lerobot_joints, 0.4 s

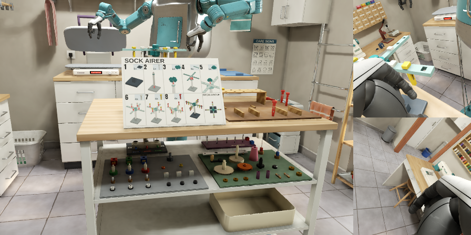R joints -15 64 30 128 61 -77 23, 377 -421 1235, 5 0 -100, 100 0 5, 27, tips 15 18 124, 15 76 125, 6 44 75. L joints 54 85 -69 108 130 -66 -53, 295 317 1176, -33 -21 -92, -39 92 -6, 17, tips 15 -24 125, 15 -69 125, 7 -43 74. Torso joints 537. Base. Camera 1550 1126 1208, -78 -57 -27, -59 80 2
{"right_j1.pos": -15.4, "right_j2.pos": 64.4, "right_j3.pos": 29.8, "right_j4.pos": 127.8, "right_j5.pos": 60.6, "right_j6.pos": -76.8, "right_j7.pos": 22.9, "right_grip.pos": 28, "right_thumb_x.pos": 15.3, "right_thumb_y.pos": 17.5, "right_thumb_z.pos": 124.3, "right_index_x.pos": 15.2, "right_index_y.pos": 76.1, "right_index_z.pos": 125.2, "right_middle_x.pos": 6.3, "right_middle_y.pos": 43.6, "right_middle_z.pos": 74.6, "left_j1.pos": 53.6, "left_j2.pos": 84.9, "left_j3.pos": -68.5, "left_j4.pos": 107.9, "left_j5.pos": 129.7, "left_j6.pos": -65.6, "left_j7.pos": -53.2, "left_grip.pos": 18, "left_thumb_x.pos": 14.9, "left_thumb_y.pos": -24.0, "left_thumb_z.pos": 124.6, "left_index_x.pos": 15.3, "left_index_y.pos": -69.5, "left_index_z.pos": 125.1, "left_middle_x.pos": 6.6, "left_middle_y.pos": -43.5, "left_middle_z.pos": 74.0, "t1.pos": 536.5, "forward.pos": 0.0, "left.pos": 0.0, "turn_left.pos": 0.0}

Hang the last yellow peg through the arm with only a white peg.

{"right_j1.pos": -15.4, "right_j2.pos": 64.4, "right_j3.pos": 29.8, "right_j4.pos": 127.8, "right_j5.pos": 60.6, "right_j6.pos": -76.8, "right_j7.pos": 22.9, "right_grip.pos": 28, "right_thumb_x.pos": 15.4, "right_thumb_y.pos": 17.4, "right_thumb_z.pos": 124.3, "right_index_x.pos": 15.2, "right_index_y.pos": 76.1, "right_index_z.pos": 125.2, "right_middle_x.pos": 6.3, "right_middle_y.pos": 43.6, "right_middle_z.pos": 74.8, "left_j1.pos": 48.2, "left_j2.pos": 80.5, "left_j3.pos": -70.7, "left_j4.pos": 96.7, "left_j5.pos": 122.4, "left_j6.pos": -77.0, "left_j7.pos": -88.6, "left_grip.pos": 18, "left_thumb_x.pos": 15.0, "left_thumb_y.pos": -24.8, "left_thumb_z.pos": 123.8, "left_index_x.pos": 15.3, "left_index_y.pos": -69.3, "left_index_z.pos": 125.0, "left_middle_x.pos": 6.6, "left_middle_y.pos": -43.6, "left_middle_z.pos": 74.2, "t1.pos": 536.5, "forward.pos": -0.1, "left.pos": 0.0, "turn_left.pos": 0.0}
